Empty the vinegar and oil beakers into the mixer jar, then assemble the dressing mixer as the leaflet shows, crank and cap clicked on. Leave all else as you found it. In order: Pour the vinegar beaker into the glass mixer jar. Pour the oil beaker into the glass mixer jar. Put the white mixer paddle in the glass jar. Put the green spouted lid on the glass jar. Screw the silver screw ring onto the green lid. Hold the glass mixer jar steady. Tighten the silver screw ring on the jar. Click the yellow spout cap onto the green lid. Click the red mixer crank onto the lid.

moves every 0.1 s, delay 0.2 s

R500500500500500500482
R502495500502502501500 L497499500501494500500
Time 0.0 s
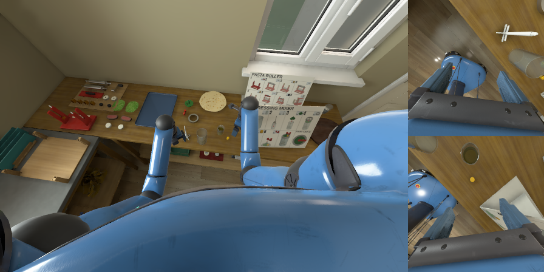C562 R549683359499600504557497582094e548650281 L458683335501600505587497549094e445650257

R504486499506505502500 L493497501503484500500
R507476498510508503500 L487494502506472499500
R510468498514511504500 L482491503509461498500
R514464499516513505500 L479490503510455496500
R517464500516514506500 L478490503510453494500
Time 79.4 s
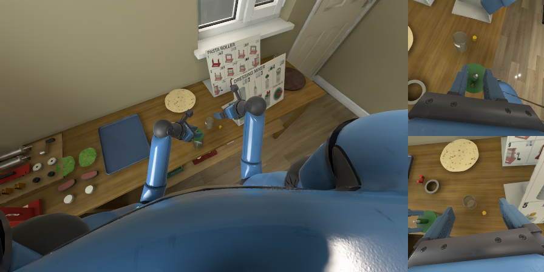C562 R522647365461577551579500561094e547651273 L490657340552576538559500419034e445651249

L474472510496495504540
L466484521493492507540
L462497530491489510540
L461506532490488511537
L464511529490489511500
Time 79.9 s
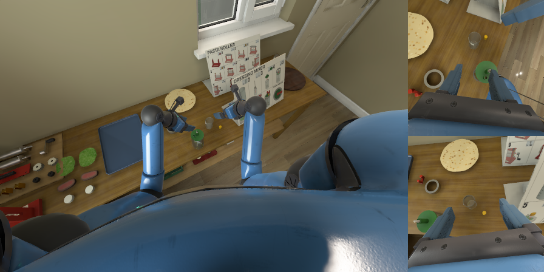C562 R522647365461577551579500561094e547651273 L475647348539585536568499427071e445647265

L467519525489490511500
L471527521488490511500
L474535518487490510500
L477541516487491510500
L479545514486492509500
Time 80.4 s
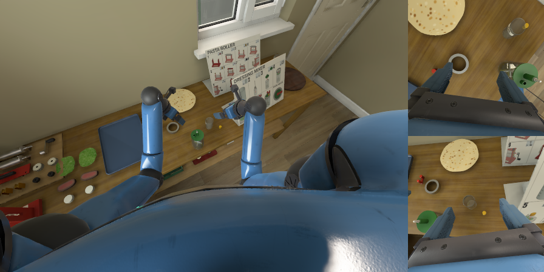C562 R522647365461577551579500561094e547651273 L457660362516597521581499442094e445641280

L481543511487492509500
L485534508490493507500
L490523506494496505500
L495511503
L499503500500499501500
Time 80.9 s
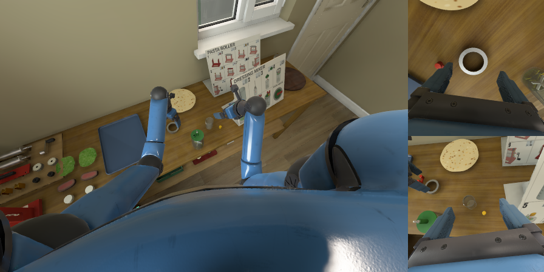C562 R522647365461577551579500561094e547651272 L448679367501600500588499453094e444635289

hold
hold
hold
hold
L500519500500500500496
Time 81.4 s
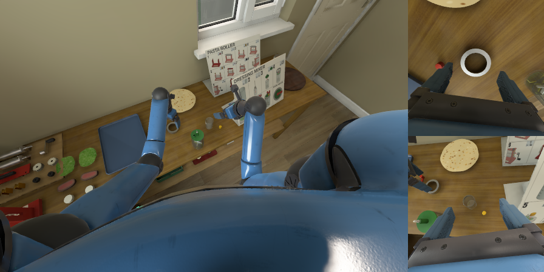C562 R522647365461577551579500561094e547651273 L448680368500600500589500454094e445635289

L500536500
L500536499
L500526499
L500514499
hold
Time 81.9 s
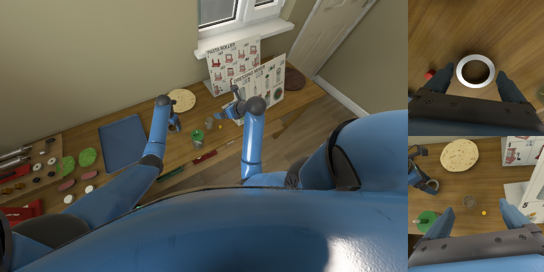C562 R522647365461577551579500561094e547651273 L448694367500600500589500454090e445636288

hold
L500499500500501500475
hold
hold
hold
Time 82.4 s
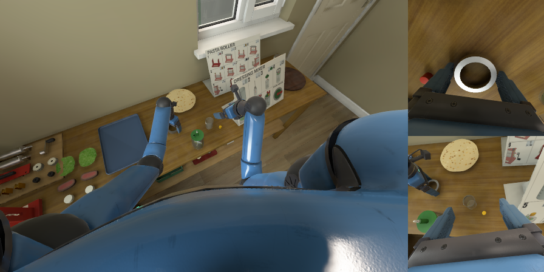C562 R522647365461577551579500561094e547651273 L448695368500600500588500453090e444636288

hold
hold
L500498500
L500489500
L500479499502500500500
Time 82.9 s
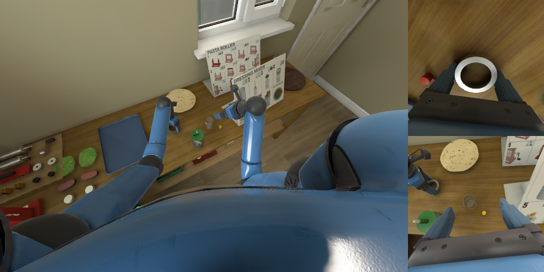C562 R522647365461577551579500561094e547651273 L448695367500600500588500453078e444636288

L500473495509500499500
L500471491515500499500
L499471489517500499500
L499472489518500499500
L500473489518499499500
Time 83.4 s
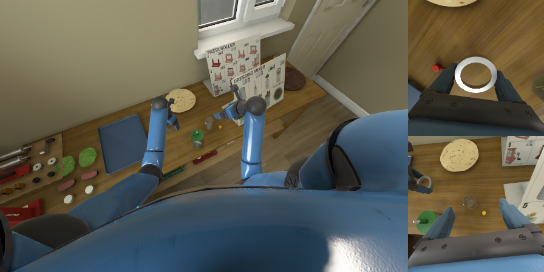C562 R522647365461577551579500561094e547651273 L448681364501598519588508454078e444643276

L500474490518499499500
L500473490518500500500
L499474490517500500500
L500479492514500499500
L500485494510500499500
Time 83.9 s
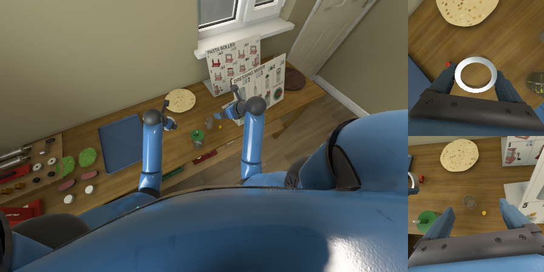C562 R522647365461577551579500561094e547651273 L448666358502586551589522460078e443650257

L500492497506500500500
hold
hold
L500500500
R500499500 L500499500
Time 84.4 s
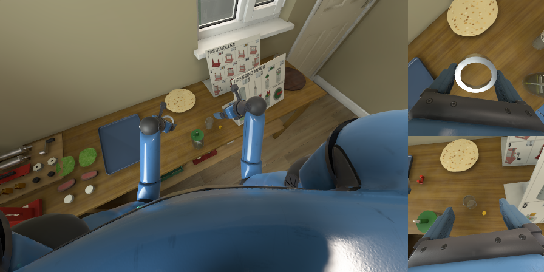C562 R522647365461577551579500561094e547651273 L448662357502581559589525462078e443651251

R500495500e500495501 L500495500e500495501
R500489500e500489500 L500489500e500489500
R500484499e500483500 L500484500e500483500
R500479499e500481501 L500479499e500481501
R500474500e500479504 L500474499e500480503
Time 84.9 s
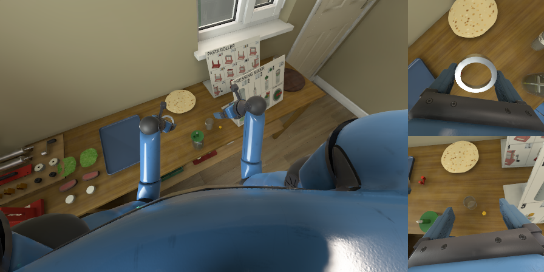C562 R522646365461577551579500561094e547651273 L448662357502581559589525462078e443651251

R500475500e500479504 L500475500e500479503
R500479500e500479501 L500479500e500479501
R500480500e500480500 L500480500e500480500
R500480499e500480500 L500480500e500480501
R500481499e500480499 L500480500e500480500
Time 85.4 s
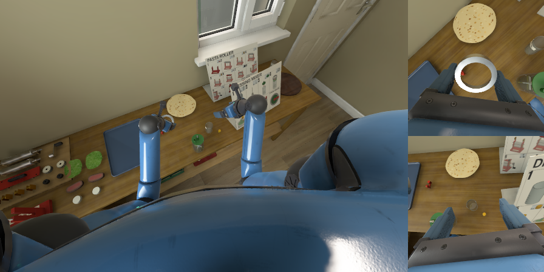C562 R522645365461577551579500561094e547651274 L448660357502581559589525462078e443651252

R500481500e500480500 L500480500e500480500
R500479500e500480501 L500480500e500480500
R500480500e500480500 L500481500e500480500
R500480500e500480500 L500480500e500480500
R500480500e500480500 L500480499e500480500
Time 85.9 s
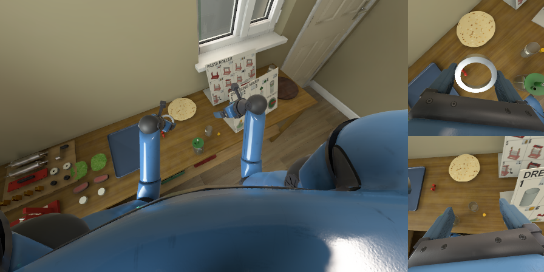C562 R522645365461577551579500561094e547651274 L448660357502581559589525462078e443651252

R500480500e500480500 L500479499e500480500
R500481500e500480500 L500480500e500480500
R500480499e500480500 L500480500e500480500
R500481499e500480499 L500481500e500480500
R500484500e500480497 L500484500e500480498
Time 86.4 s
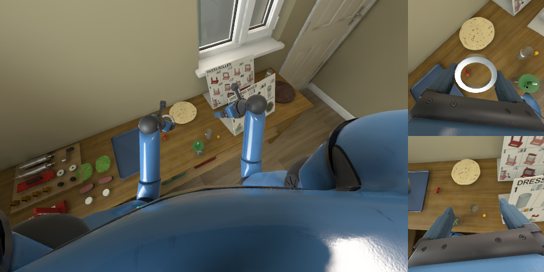C562 R522645365461577551579500561094e547651274 L448660357502581559589525462078e443651252

R500490500e500484496 L500490500e500484497
hold
hold
hold
hold
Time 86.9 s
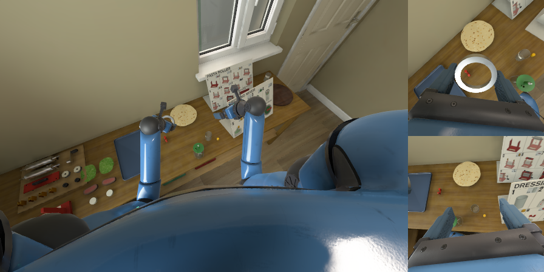C562 R522647365461577551579500561094e547651273 L448662357502581559589525462078e443651251

hold
L500499499
B501498497
B505489485
B510477468
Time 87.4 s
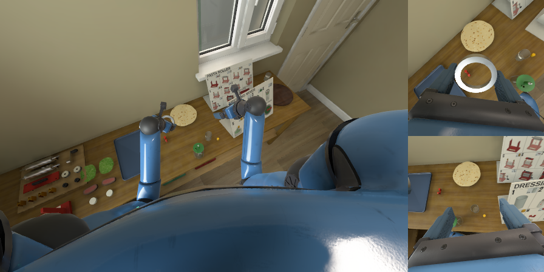C562 R522647365461577551579500561094e547651273 L448662357502581559589525462078e443651251

R505501503 L504500503 B515466453
L507500505499500501500 B518458443
B520453436
B520453436
B518457441
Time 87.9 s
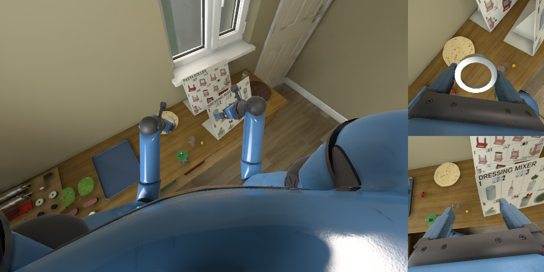C562 R522647365461577551579500561094e547651272 L447662357502581559589525462078e443651250

B514466452
B510476465
B505489482
hold
hold
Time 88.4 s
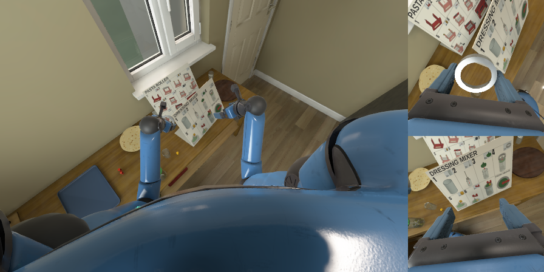C562 R521647365460576551579500561094e545651272 L447662357502581559589526462078e441651251

hold
hold
hold
hold
hold
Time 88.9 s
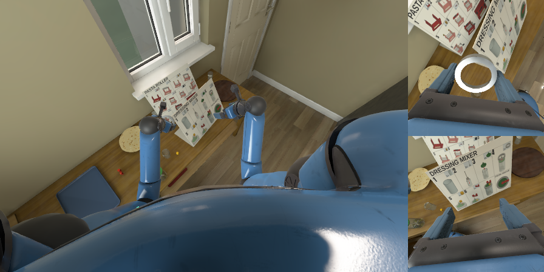C562 R522646365461577551579500561094e547651273 L448662357503581559589525462078e443651251

hold
hold
hold
hold
hold
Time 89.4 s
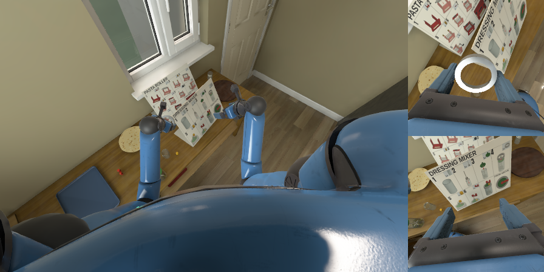C562 R522646365461577551579500561094e547651273 L448662357502581559589525462078e443651252

hold
hold
hold
hold
hold
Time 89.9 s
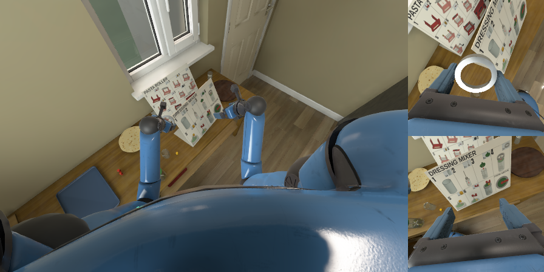C562 R522647365461577551579500561094e547651273 L447662357502581559589525462078e443651251

hold
hold
hold
hold
hold
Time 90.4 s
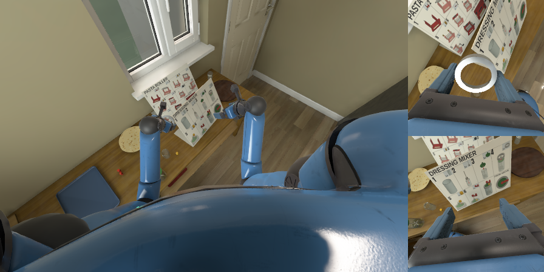C562 R522647365461577551579500561094e547651273 L447662357502581559589525462078e443651251

hold
hold
hold
hold
hold
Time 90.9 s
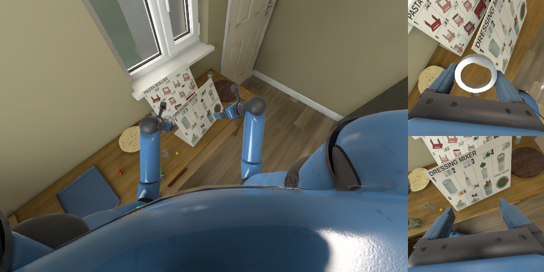C562 R522647365461577551579500561094e547651273 L447662357502581559589525462078e443651251

hold
hold
hold
hold
hold
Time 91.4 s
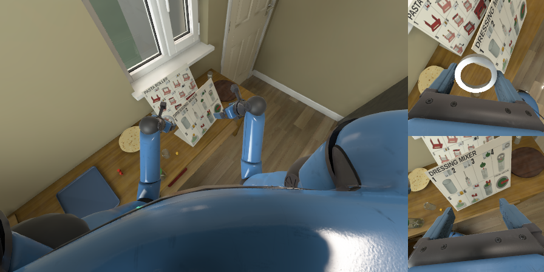C562 R522647365461577551579500561094e547651273 L447662357502581559589525462078e443651251

hold
hold
hold
hold
hold
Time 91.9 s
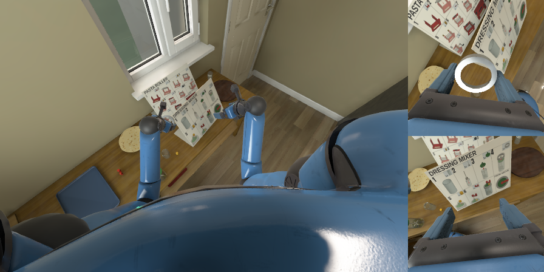C562 R522647365461577551579500561094e547651273 L447662357502581559589525462078e443651251

hold
R492507494501498502500 L496505490499498499500
R482515487502495504500 L491512478497496499500
R472524478503491506500 L487519466495493498500
R464531470504489508500 L484523457493491497500
